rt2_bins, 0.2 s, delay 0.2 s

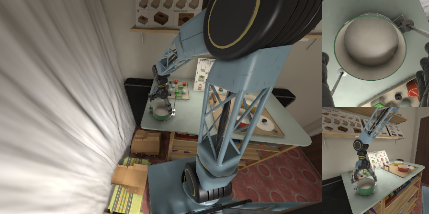R 564 90 106, 1 0 -100, 84 54 1, 152, tips 0 -95 174, 30 93 177, 0 93 177, -30 93 177. Base. Camera 18 189 696, 66 -12 -74, -18 -98 0

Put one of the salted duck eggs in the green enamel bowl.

0 125 129 152 128 128 128 0 128 128 128 128 128 128 128 128 128 128 128 128 128 128 128
